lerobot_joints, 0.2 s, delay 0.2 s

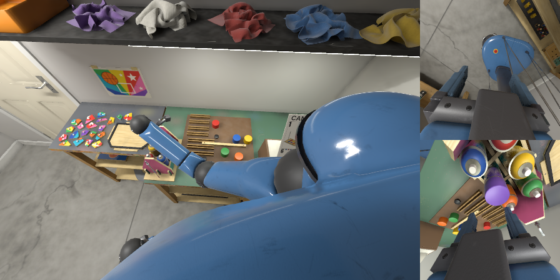R joints -29 29 82 -21 -111 -96, 568 -30 1068, 15 -30 -94, 89 46 0, 63. L joints 3 -42 122 0 -80 0, 171 221 885, 0 0 -100, 5 -100 0, 94. Torso joints 829. Base. Head -28 58. Camera 91 -31 1741, 47 -25 -85, -47 -88 0
{"right_j1.pos": -28.9, "right_j2.pos": 29.3, "right_j3.pos": 82.4, "right_j4.pos": -21.1, "right_j5.pos": -110.9, "right_j6.pos": -96.1, "right_grip.pos": 67, "left_j1.pos": 2.7, "left_j2.pos": -41.9, "left_j3.pos": 122.1, "left_j4.pos": 0.0, "left_j5.pos": -80.3, "left_j6.pos": 0.1, "left_grip.pos": 100, "t1.pos": 829.4, "forward.pos": 0.0, "left.pos": 0.0, "turn_left.pos": 0.0, "pan.pos": -27.9, "tilt.pos": 58.0}

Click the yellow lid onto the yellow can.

{"right_j1.pos": -19.1, "right_j2.pos": 21.1, "right_j3.pos": 91.6, "right_j4.pos": -17.5, "right_j5.pos": -112.0, "right_j6.pos": -97.0, "right_grip.pos": 74, "left_j1.pos": 3.0, "left_j2.pos": -41.9, "left_j3.pos": 122.1, "left_j4.pos": 0.0, "left_j5.pos": -80.3, "left_j6.pos": -0.2, "left_grip.pos": 100, "t1.pos": 829.4, "forward.pos": 0.1, "left.pos": 0.0, "turn_left.pos": 0.0, "pan.pos": -28.0, "tilt.pos": 57.9}
